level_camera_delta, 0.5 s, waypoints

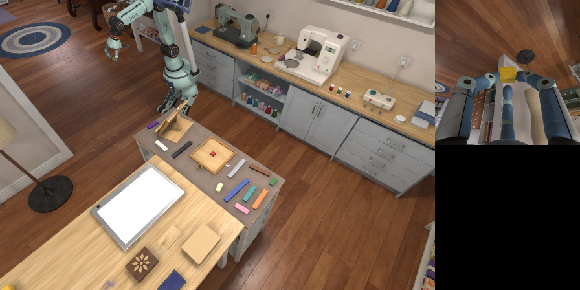R -758 953 1561, -40 92 -5, -36 -21 -91, 24, tips 0 -22 147, 19 12 147, -13 8 144. Base. Camera 2126, 0 79 62, 100 0 0

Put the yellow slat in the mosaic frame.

R499501499500500500485t500505498i495493497m500500500 B499556501
